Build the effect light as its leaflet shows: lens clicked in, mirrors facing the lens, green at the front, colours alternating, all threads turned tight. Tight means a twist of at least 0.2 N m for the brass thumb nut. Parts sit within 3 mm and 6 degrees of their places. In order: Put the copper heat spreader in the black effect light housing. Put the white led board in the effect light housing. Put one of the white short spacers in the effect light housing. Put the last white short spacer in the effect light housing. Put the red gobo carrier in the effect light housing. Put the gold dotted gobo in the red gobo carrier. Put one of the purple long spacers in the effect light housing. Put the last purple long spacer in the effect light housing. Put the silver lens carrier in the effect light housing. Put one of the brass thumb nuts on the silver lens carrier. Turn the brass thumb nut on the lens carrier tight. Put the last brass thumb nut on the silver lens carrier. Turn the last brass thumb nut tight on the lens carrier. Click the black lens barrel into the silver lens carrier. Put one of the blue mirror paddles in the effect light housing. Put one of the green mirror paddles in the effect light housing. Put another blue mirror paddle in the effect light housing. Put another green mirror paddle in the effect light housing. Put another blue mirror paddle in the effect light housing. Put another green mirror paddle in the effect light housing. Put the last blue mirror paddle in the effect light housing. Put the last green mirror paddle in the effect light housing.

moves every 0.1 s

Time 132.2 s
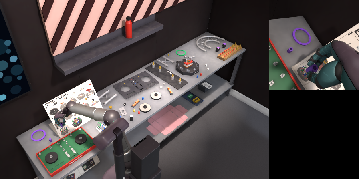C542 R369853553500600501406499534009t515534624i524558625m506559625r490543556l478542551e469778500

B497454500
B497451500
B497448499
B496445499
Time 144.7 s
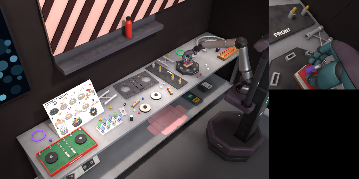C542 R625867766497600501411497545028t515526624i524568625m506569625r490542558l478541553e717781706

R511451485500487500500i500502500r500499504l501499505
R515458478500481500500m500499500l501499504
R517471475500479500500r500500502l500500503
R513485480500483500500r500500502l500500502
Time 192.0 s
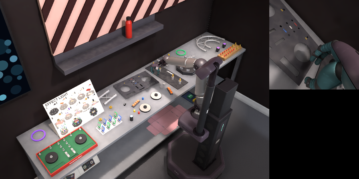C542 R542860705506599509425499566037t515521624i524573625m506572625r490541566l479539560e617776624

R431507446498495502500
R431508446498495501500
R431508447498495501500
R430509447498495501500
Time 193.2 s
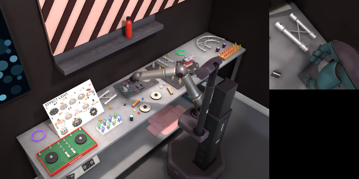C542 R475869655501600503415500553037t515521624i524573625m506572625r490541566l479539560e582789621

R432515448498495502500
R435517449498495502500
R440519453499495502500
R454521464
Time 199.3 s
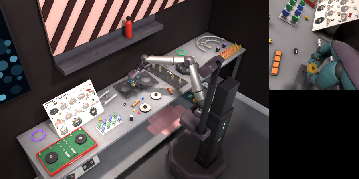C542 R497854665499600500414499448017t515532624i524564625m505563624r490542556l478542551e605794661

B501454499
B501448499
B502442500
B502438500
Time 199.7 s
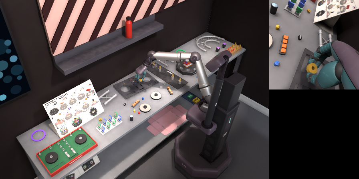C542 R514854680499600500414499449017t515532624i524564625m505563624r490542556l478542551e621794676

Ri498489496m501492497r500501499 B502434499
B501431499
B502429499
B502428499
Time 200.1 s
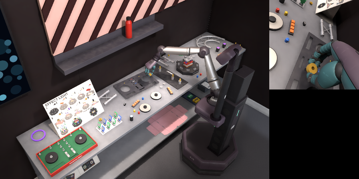C542 R535854700499600499414499449017t515531624i524564625m507563624r490543556l478542551e643794696

B502429499
B502431499
B502434499
B501438499
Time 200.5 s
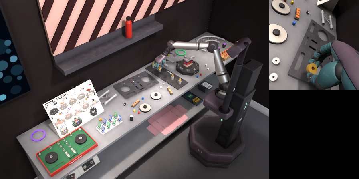C542 R558854721499600499414499449017t515531624i524564625m507563624r490543556l478542551e665794716

B501443500
B501449500
B502455500
B501462499
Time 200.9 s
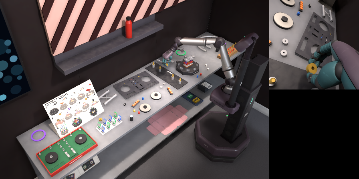C542 R575854736499600499414499449017t514532624i524564625m507563624r490543556l478542551e682794731

B501471499
B500480500
Rt504519494i497488497m499495499 B500488500
hold
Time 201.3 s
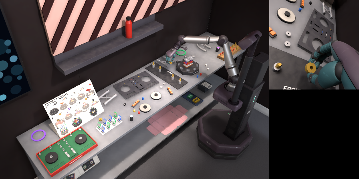C542 R582854742499600499414499449015t513532624i524564625m507561624r490543556l478542551e689794737

hold
hold
hold
hold
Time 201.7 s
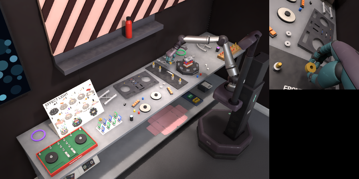C542 R582854742499600499414499449015t514533624i523565626m506561625r490543556l478542551e689794737

R509490504500495500500
R518482509500489500500
R533477518500478500500
R546479526500469500500
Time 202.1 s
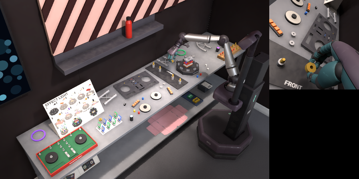C542 R588850745499600500422499438015t514533624i523565626m506561625r490543556l478542551e691795738

R556485532500462500500
R561490534500458500500t504518493i499486495m500495497
R563496535499456500500
R564502535499456499500
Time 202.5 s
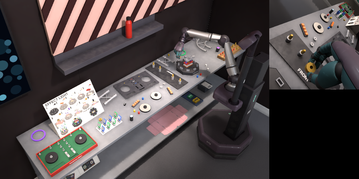C542 R606847756499600500456499410015t514533624i524565625m506561624r490543556l478542551e695799746

R563509535500457499500
R559515532500460499500
R546522525500468499500
R531525517499478499500
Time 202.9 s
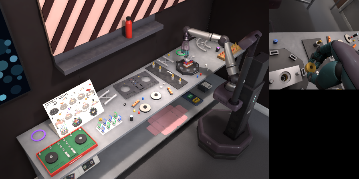C542 R622852766499600500494500400015t514533623i524565625m506561624r490543556l478542551e698804752

R517520508
hold
R504504501500498499500t505518494m500496499
hold
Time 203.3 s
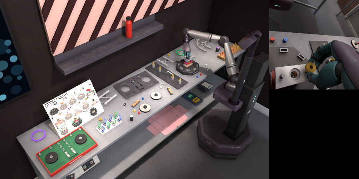C542 R625856767500600499502499400015t515533624i524565625m506561624r490543556l478542551e698806754

hold
Rt503512497i497489497m500499500
hold
hold
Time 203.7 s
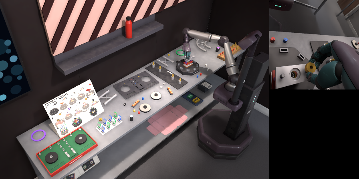C542 R625856767500600499502499400016t515532624i523565625m506561624r490543556l478542551e698806754

R500500499
R500500498
hold
hold
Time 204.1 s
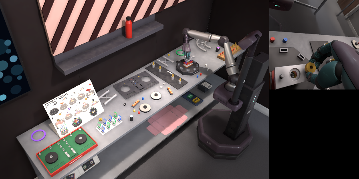C542 R625856767500600499502499400016t515532624i523565625m506561624r490543556l478542551e698806754

hold
hold
R498499501499500497500
R495499502498500494500
R495501502498500494500
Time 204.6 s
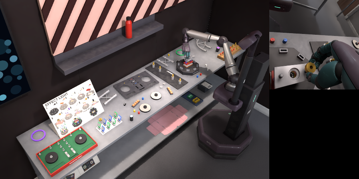C542 R624856767503600498502498400016t515532624i523565625m506561624r490543556l478542551e696807754

R497502501
R500503500
R501503500500500499500
R501504500
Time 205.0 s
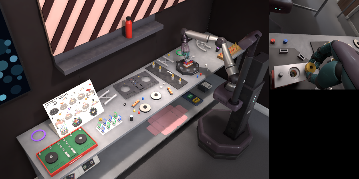C542 R624857767506600497501497400016t515532624i523565625m506561624r490543556l478542551e693809754

R501504500
hold
hold
Rt501512496i499489496
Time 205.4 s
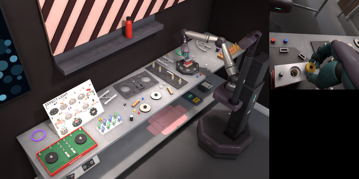C542 R624858767507600497501497400016t515532624i523565625m506561624r490543556l478542551e693809755

hold
hold
R501502500
R500504500500500499500
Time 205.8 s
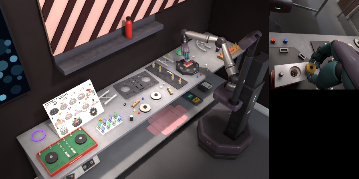C542 R624859767506600497501497400016t514532624i523565625m506561624r490543556l478542551e693809755

R501505500
hold
R501502500
hold
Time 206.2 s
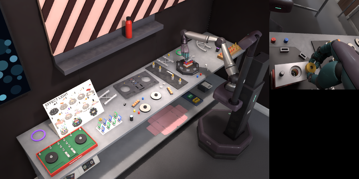C542 R623860767507600497501497400016t514532624i523565625m506561625r490543556l478542551e693810755

hold
hold
hold
R504499498502500504500t503512496i499488496m500497499
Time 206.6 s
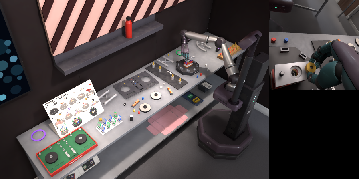C542 R623860767507600497501497400016t514533624i523565625m506562625r490543556l478542551e693810755

R507499497503504508500t504514495i498487496
R507499497504522508500t504517495i498486496m500495499
R506499497503544505500t504519494m500496498
R504499498501562502500
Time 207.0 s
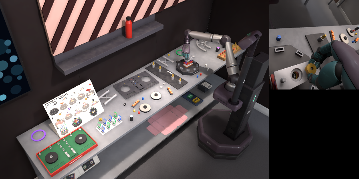C542 R624860767500600500476501403015t511531624i523563625m506561624r490543556l478542551e702804753

R504499498500572501500t508520493i498489496
R503499499499575501500
R503499498499577501500
R502500498499577501500
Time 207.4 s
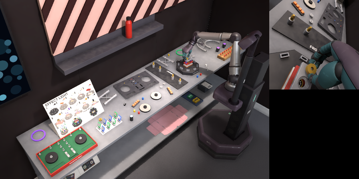C542 R624860767500600500414501449015t511531624i523563624m506561624r490543556l478542551e717789739

R502500498500576501500t510520493
R502499497500571501500
R502500497500565501500
R501499497500559501500
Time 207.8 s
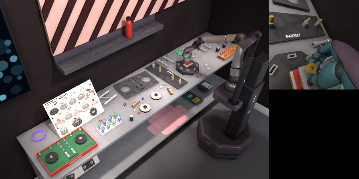C542 R625860768501600500403501522015t513532624i523564625m506561624r490543556l478542551e717778716

R500499497500553501500
R500499496500549501500
R499499496501546501500
R499499496501546501500
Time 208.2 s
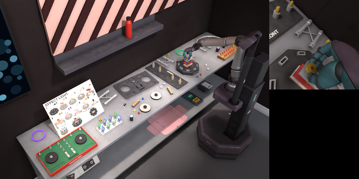C542 R625860767501600499427501569015t513532624i523564625m506561624r490543556l478542551e714775703

R498499497501547501500
R498499497501549501500t509519494i499487496
R498499498501556501500
R498499499501564500500
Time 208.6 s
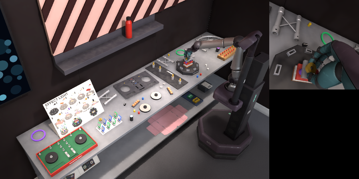C542 R626860767500600498473502596015t514532624i524564625m506561624r490543556l478542551e709775702

R497498499502571500500
R497499499502575500500
R497499500502576499500
R498499500501576499500
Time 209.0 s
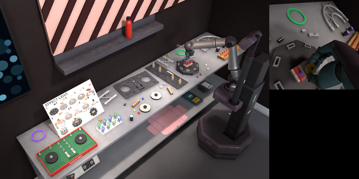C542 R625860766499600499550501587016t514531624i524563625m506561624r490543556l478542551e694780707

R498499501501576499500
R498499501501575499500
R499499501501558499500
R499499502500536499500
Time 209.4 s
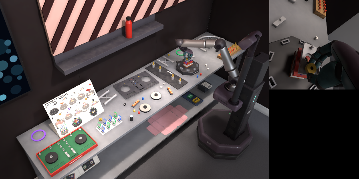C542 R625860766500600500595500531016t514531624i524564625m506561624r490543556l478542551e677789715

R500498502
hold
hold
hold
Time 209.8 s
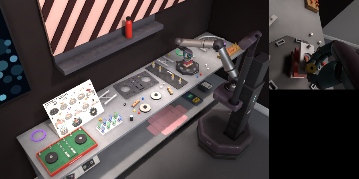C542 R625860766500600499597500523016t514532624i524564625m506561624r490543556l478542551e675791716

Rt508517494i498489496m500496499
Rt503507498i499495499m500499500
Rt500499500i500501500m500501500
R501499502501496500500t500497500i500503500m500503500
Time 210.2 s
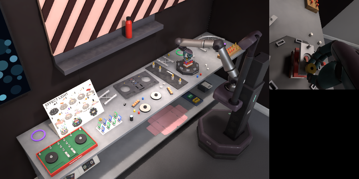C542 R625860766500600499597500523019t513530624i523565625m506562625r490543556l478542551e674792716

R501499502501477501500t501496500i500505500m500505500
R501499501500455501500t502493500i500507500m500508500r500500503l501498502
R501499499500437500500t502493500i500503500m500508500r500499504l501497503
R501499499501428500500t501496500i500501500m500504500r500498507l500498505
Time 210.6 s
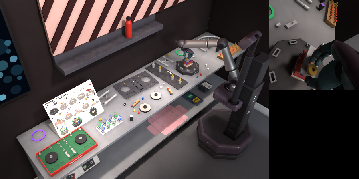C542 R625860767499600499577501563033t515522624i523571625m506571625r490542559l479539554e681786712

R501499498501425500500t500499500
R501499498501423500500r500500504l500500503
R501499498501423500500t500501500r500500502
R501499498501424500500i500501500r500500502l501500502
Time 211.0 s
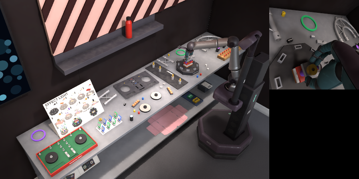C542 R625861767500600498506502600033t515523624i523570625m506571625r490541564l478539557e699778705

R502498498501432501500
R502498499501441501500r500500502l501500502
R502498500502448502500r500499501
R501498501502453502500l500500501e519498503
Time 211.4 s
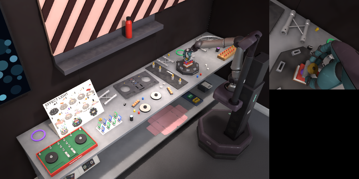C542 R625861766501600499445502583033t515523624i523571625m506571625r490540566l479539559e710775701

R501498501501455502500
R501498502501456501500
R501498501500455501500
R500498501500452502500
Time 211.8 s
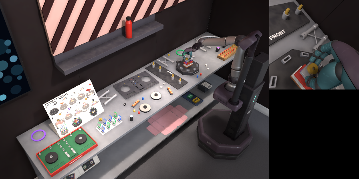C542 R625861766502600500412502548033t515523624i523571625m506571625r490540566l479539560e714775705

R500498501500448502500
R500497501500442502500
R500497500499435502500
R500497500499429502500
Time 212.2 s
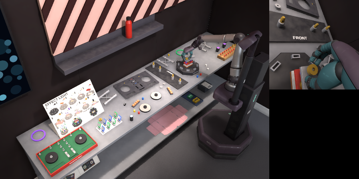C542 R625860766501600501401501487033t515523624i523571625m506571625r490540566l479539560e717779719

R501498500499425501500
R502499501499423501500
R502499501499423500500
R502500501499423500500
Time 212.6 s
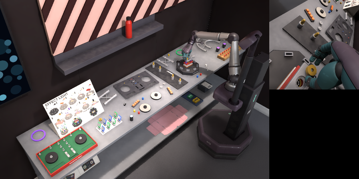C542 R624860767499600501442501419033t515523624i523571625m506571625r490540566l479539560e713791742

R502500501499424499500
R502501501499436499500
R501501500499458498500
hold
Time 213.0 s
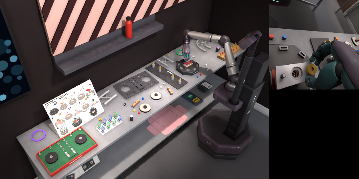C542 R625860767499600500501500400033t515523624i523571625m506571625r490540566l479539560e699804752

hold
hold
hold
hold
Rt500512500i500489500m500490500
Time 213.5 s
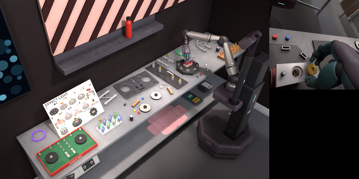C542 R625860767500600500505500400033t515523624i523571625m506571625r490540566l479539560e697805753

hold
Ri500489500m500490500
R501499499t501503499i500503500m500503500
Rt501511496i499500498m500500498r500501498l500501498
